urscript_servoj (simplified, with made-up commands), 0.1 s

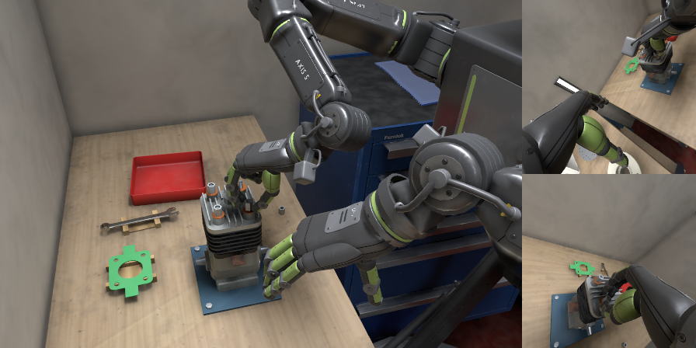R joints 113 24 -117 122 66 -102 140, 450 -155 204, 16 -15 -98, 70 -68 22, 17, tips 15 30 124, 24 62 125, 7 62 124, -10 40 66, -22 39 59. L joints 101 50 -87 118 83 -65 33, 454 113 275, 0 0 -100, -78 62 0, 96, tips 15 12 123, 21 -106 124, 4 -106 125, -13 -107 122, -28 -104 102. Torso joints 431. Base. Camera 667 438 706, -31 -76 -57, -93 38 0
right: servoj([1.9650, 0.4273, -2.0466, 2.1373, 1.1441, -1.7818, 2.4376])
right: rq_move(211)
right: set_thumb([0.015, 0.030, 0.124])
right: set_index([0.024, 0.062, 0.125])
right: set_middle([0.007, 0.062, 0.124])
right: set_ring([-0.010, 0.040, 0.066])
right: set_little([-0.022, 0.039, 0.059])
left: servoj([1.7696, 0.8800, -1.5205, 2.0567, 1.4438, -1.1348, 0.5736])
left: rq_move(0)
left: set_thumb([0.015, 0.012, 0.123])
left: set_index([0.021, -0.106, 0.124])
left: set_middle([0.004, -0.106, 0.125])
left: set_ring([-0.013, -0.107, 0.122])
left: set_little([-0.028, -0.104, 0.102])
set_torso([0.431])
set_base([0.000, 0.000, 0.0000])

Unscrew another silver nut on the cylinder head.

right: servoj([2.0082, 0.2460, -2.1247, 1.8623, 1.5328, -1.8388, 2.7206])
right: set_thumb([0.015, 0.032, 0.125])
right: set_middle([0.006, 0.063, 0.125])
right: set_little([-0.021, 0.039, 0.059])
left: servoj([1.7701, 0.8795, -1.5204, 2.0592, 1.4422, -1.1346, 0.5769])
set_base([0.000, 0.000, -0.0005])
